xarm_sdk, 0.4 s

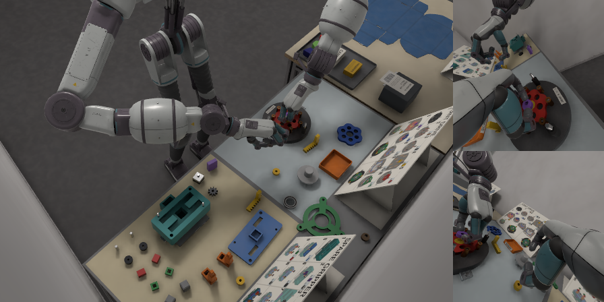R 621 -100 973, 38 33 -86, 64 58 50, 17, tips 24 32 133, 26 84 135, 9 55 93. L 532 85 892, 1 -2 -100, -20 98 -3, 9, tips 24 -38 133, 26 -79 135, 9 -55 79. Base. Camera 1150 -829 2249, -40 38 -83, 66 75 3
right.set_servo_cartesian([621.1, -100.2, 973.4, 149.8, 0.2, 131.6])
right.set_gripper_position(124)
right.move_thumb(24.1, 31.7, 133.0)
right.move_index(25.7, 84.4, 135.1)
right.move_middle(8.7, 54.5, 92.8)
left.set_servo_cartesian([531.9, 84.7, 891.7, -178.6, 0.2, -168.4])
left.set_gripper_position(64)
left.move_thumb(24.4, -38.0, 132.7)
left.move_index(26.3, -79.5, 134.7)
left.move_middle(8.6, -55.3, 78.7)
base.move(0.0, 0.0, 0.0)

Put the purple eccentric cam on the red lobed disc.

right.set_servo_cartesian([621.0, -101.3, 971.9, 149.8, 0.1, 131.6])
right.set_gripper_position(127)
right.move_thumb(24.0, 31.4, 133.2)
right.move_index(25.1, 84.8, 135.7)
right.move_middle(8.8, 54.8, 92.7)
left.set_servo_cartesian([530.9, 84.8, 886.7, -178.8, 0.0, -168.4])
left.set_gripper_position(0)
left.move_thumb(25.3, -46.7, 129.4)
left.move_index(28.2, -70.7, 130.8)
left.move_middle(8.6, -55.3, 78.6)
base.move(-0.2, 0.0, 0.0)
